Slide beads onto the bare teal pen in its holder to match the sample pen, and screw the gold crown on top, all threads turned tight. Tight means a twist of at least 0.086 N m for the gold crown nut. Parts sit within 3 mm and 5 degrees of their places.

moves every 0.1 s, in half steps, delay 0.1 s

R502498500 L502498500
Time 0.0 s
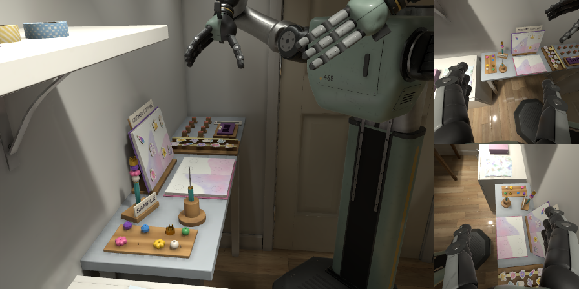C522 R499537501482573434402490515126t500425645i523574647m500574647r477574647e519508619 L550522432423559524533505594126t500576645i523426647m500426647r477426647e656515372

B500500494
B501500481
B501500468
B501500467
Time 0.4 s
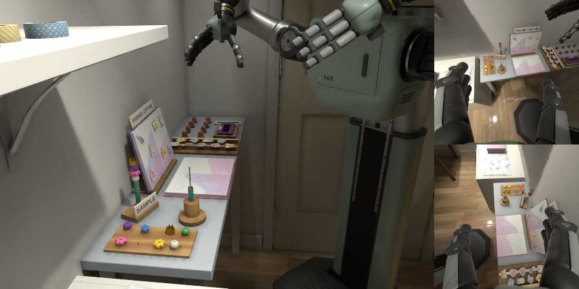C522 R498537505480574435402490519126t500425645i523574647m500574647r477574647e521508621 L547522434424559527537505593126t500576645i523426647m500426647r477426647e652515371

B501500478
hold
B500500498
B500500498
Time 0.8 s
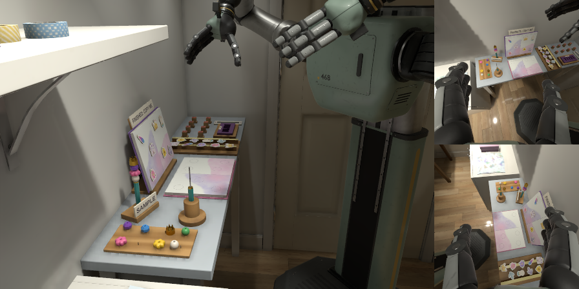C522 R497537511477573436403490524126t500425645i523574647m500574647r477574647e528508627 L542522438426559531542505591126t500576645i523426647m500426647r477426647e642515369

B500501496
B500500494
B500500492
B501500491
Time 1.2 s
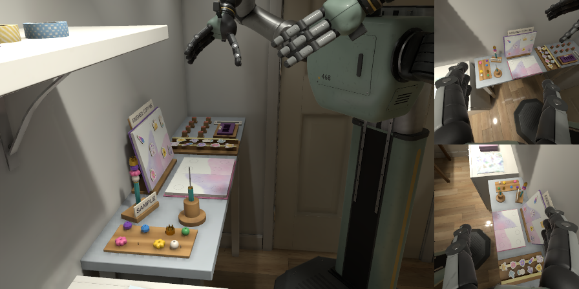C522 R498537513476573437404490525126t500425645i523574647m500574647r477574647e530508628 L541522439426559532543505590126t500576645i523426647m500426647r477426647e640515369

B501500490
B500500488
B500500487
B501500487
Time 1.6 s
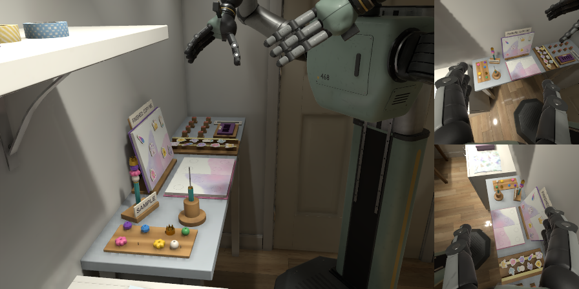C522 R497537516474574438405490529126t500425645i523574647m500574647r477574647e533508630 L539522441427559534546505589126t500576645i523426647m500426647r477426647e636515368

B501500485
L502500500 B500500484
B500500484
B501500484
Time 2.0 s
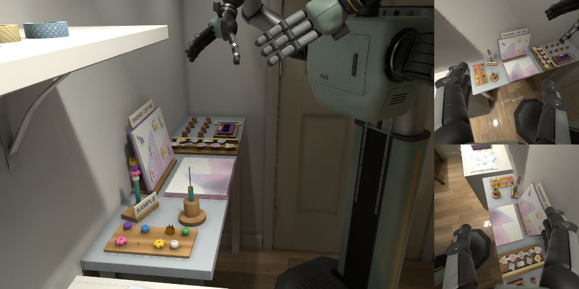C522 R497537522470573439406490533126t500425645i523574647m500574647r477574647e540508635 L535522445429559538550505586126t500576645i523426647m500426647r477426647e627515367

B501501483
R502500500 B501501482
B501500482
B501500482
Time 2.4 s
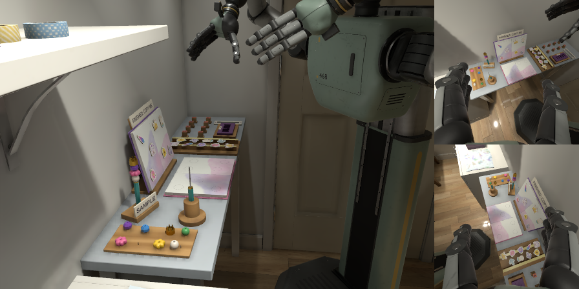C522 R498537527468573440408490538126t500425645i523574647m500574647r477574647e544508637 L532522448431559541554505584126t500576645i523426647m500426647r477426647e622515366

B500500482
B500500483
B501500483
B501500483
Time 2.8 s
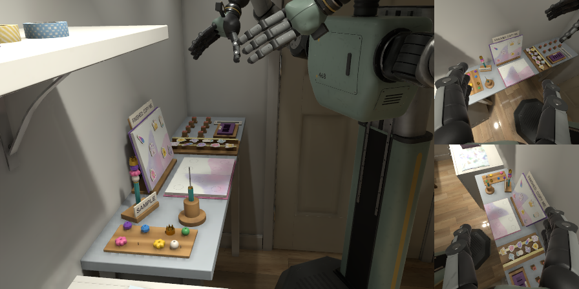C522 R499537534464573442410490542126t500425645i523574647m500574647r477574647e551508641 L528522453433559545559505581126t500576645i523426647m500426647r477426647e614515366

B501500484
B500500485
B500500486
B501500487
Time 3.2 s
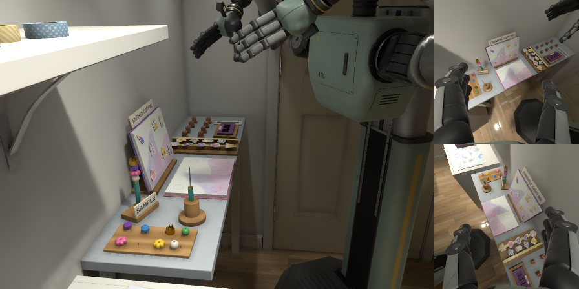C522 R499538539462574444412490547126t500425645i523574647m500574647r477574647e557508644 L525522457435559548562505578126t500576645i523426647m500426647r477426647e606515366

B501500488
B500500488
B500500490
B501500491
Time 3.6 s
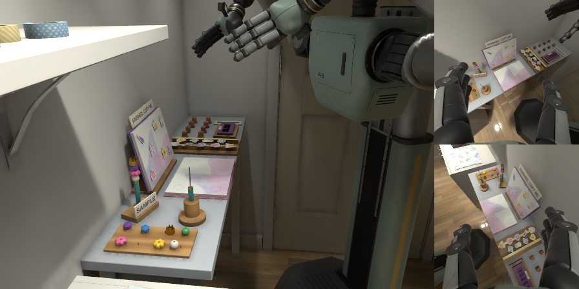C522 R500538543460573445414490550126t500425645i523574647m500574647r477574647e562508646 L523522460437559550565505576126t500576645i523426647m500426647r477426647e600515367

B500500493
B500501495
B500501496
hold
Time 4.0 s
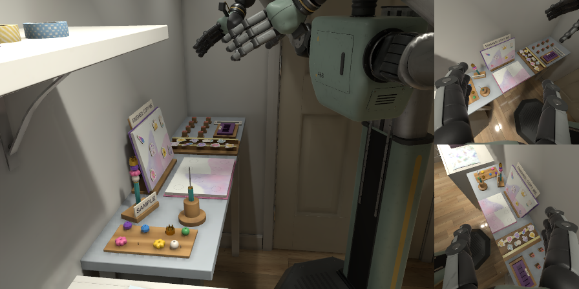C522 R501537545459573446415490551126t500425645i523574647m500574647r477574647e565508647 L522522462438559551567505574126t500576645i523426647m500426647r477426647e597515367

hold
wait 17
Li500495498r500495498
Li500487494r500487494
Li500481490r500481490
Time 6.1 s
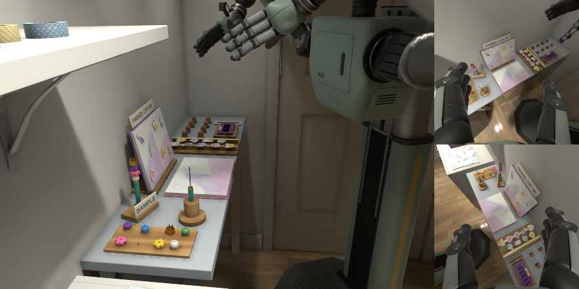C522 R501537546459573446415490552126t500425645i523574647m500574647r477574647e565508647 L522522462438559552567505574126t500576645i523424646m500426647r477424646e597515367

Li500484491r500484491
Li500487491r500487491
Li500488491r500488491
hold
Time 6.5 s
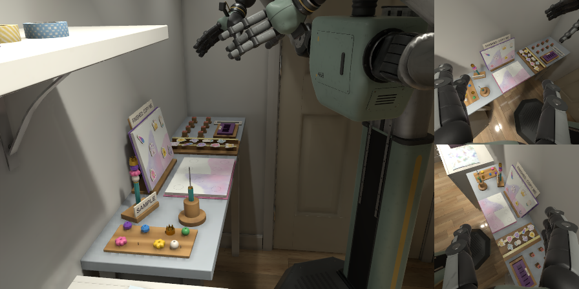C522 R501537546459573446415490552126t500425645i523574647m500574647r477574647e565508647 L522522462438559552567505574126t500576645i523403634m500426647r477403634e597515367

Li500494495r500494495
L502500498t500498500m500502500
L499508496t500495500m500505500
L494520491t500492500m500508500
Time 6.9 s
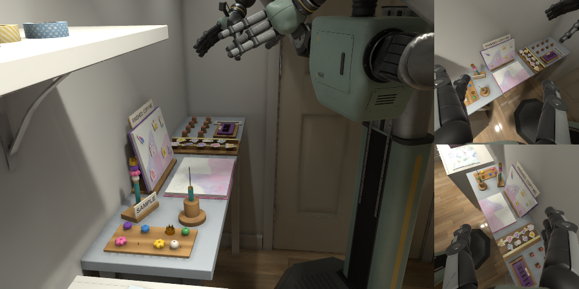C522 R501537546459573446415490552126t500425645i523574647m500574647r477574647e565508647 L522522462438559552567505574126t500575645i523399630m500427647r477399630e597515367

L485534481502498498500t500490500m500510500
L480544474505496497500t500489500m500511500
L477550469507494497500t500491500m500511500
L474556467509492498500t500493500m500511500
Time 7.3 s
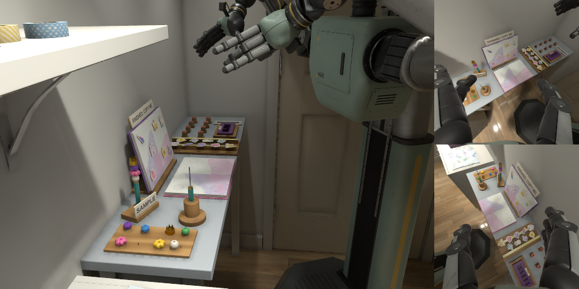C522 R501537546459573446415490552126t500425645i523574647m500574647r477574647e565508647 L518530458438559552565503576106t500563645i523399631m500439647r477399631e600519365

L474558467511490496500t500494500m500511500
L474558467511488494500t500494500m500511500
L473556469511488494500t500493499m500511500
L473558469511486494500t500492499m500511500
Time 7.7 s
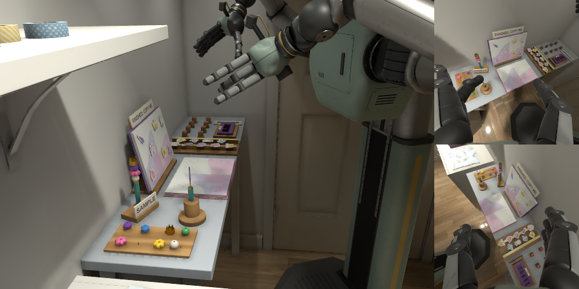C522 R501537546459573446415490552126t500425645i523574647m500574647r477574647e565508647 L511543450436558551559494580087t500557646i523399631m500452647r477399631e607526364

L474556467509484494500t500492499m500512500
L474556467507482493500t500492500m500512500
L473558469508480491500t500491500m500512500
L473556469507478493500t500491500m500512500
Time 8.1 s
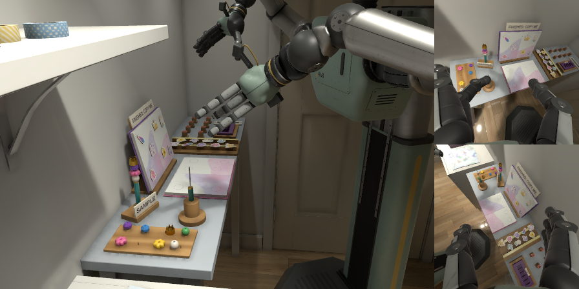C522 R501537546459573446415490552126t500425645i523574647m500574647r477574647e565508647 L505556443434558548549485586065t500548645i523399631m500465647r477399631e610530364

L473558469505478493500t500491500m500511500
L473556469504478491500t500491500m500506500
L473556469502476490500t500490500m500504500
L473556471499474492500t500488500
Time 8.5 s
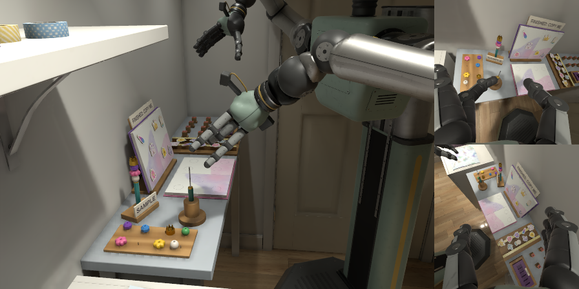C522 R501537546459573446415490552126t500425645i523574647m500574647r477574647e565508647 L498569436431561539533478592045t500539645i523399631m500476647r477399631e608533364

L473554471498476491500t500488500m500502500e469506501
L473554471496476491500t500495500
L473552471493476493500t500494498i500499499m500512496r500499499
L475556471491476492500t500498500i500498498m500500499r500498498
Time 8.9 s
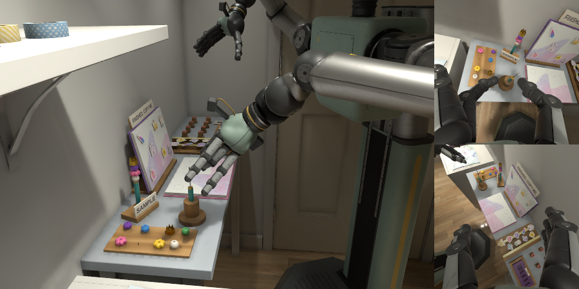C522 R501537546459573446415490552126t500425645i523574647m500574647r477574647e565508647 L491581429429566525514478597033t500529645i523399631m500478647r477399631e602535364

L475556471489478492500t500495500m500498500
L473556471489478492500t500495499i500499499m500504499r500499499
L473558471489478492500t500499500i500498498m500497501r500498498
L473560471487480494500m500499501
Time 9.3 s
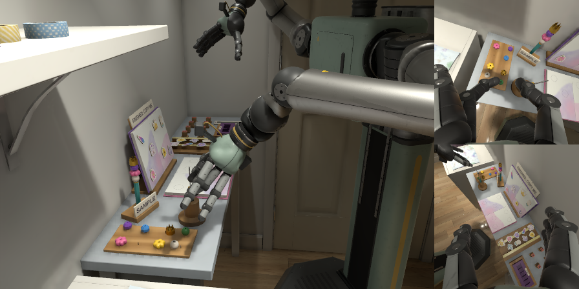C522 R501537546459573446415490552126t500425645i523574647m500574647r477574647e565508647 L485594423431571509497485599024t500524644i523400632m500482645r477400632e593539366

L472556473487482494500t500500501i500496496m500495502r500496496
L474558473487484494500m500497501
L478556476487486496500
L482550478489488496500t500499500
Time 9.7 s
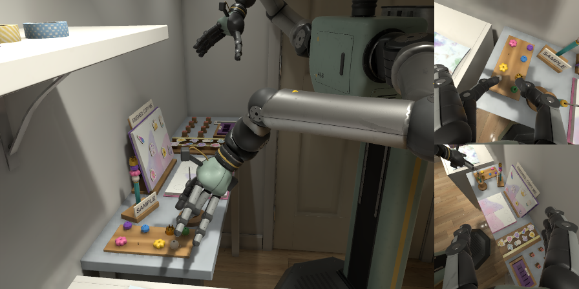C522 R501537546459573446415490552126t500425645i523574647m500574647r477574647e565508647 L479607416434575493484495599028t500524645i523400632m500479647r477400632e583544369

L487542483492492497500
L492534488494494499500
L495524493
L498516498
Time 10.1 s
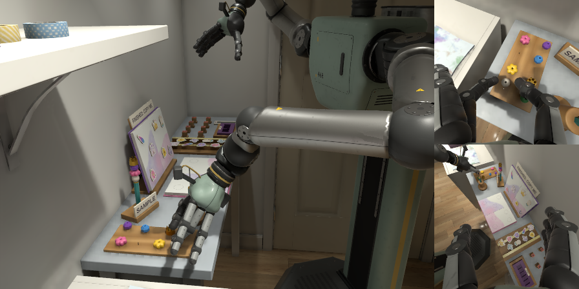C522 R501537546459573446415490552126t500425645i523574647m500574647r477574647e565508647 L476616413436576485478500598028t500524645i523400632m500478647r477400632e578548372

L500508498500500500500
L502500498
hold
hold
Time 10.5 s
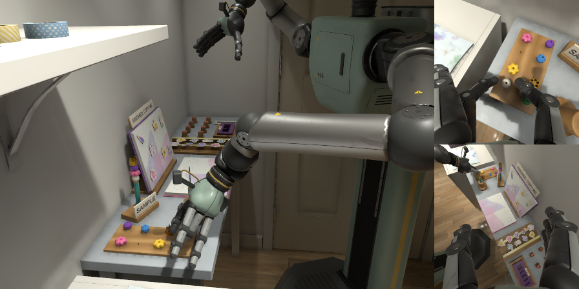C522 R501537546459573446415490552126t500425645i523574647m500574647r477574647e565508647 L475618412436576485478500598028t500524645i523400632m500478647r477400632e577549372

hold
hold
hold
L504496501
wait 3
L502506502
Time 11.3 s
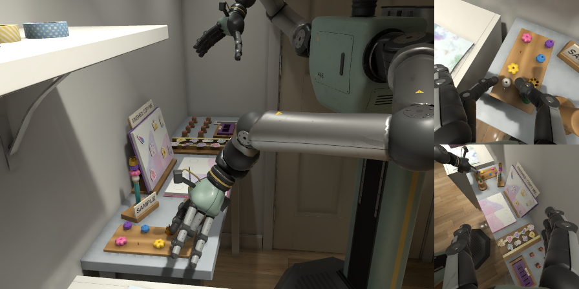C522 R501537546459573446415490552126t500425645i523574647m500574647r477574647e565508647 L476617413436576485478500598028t500524645i523400632m500478647r477400632e578549372

L502516502
L502520500
L502518500
L502514500
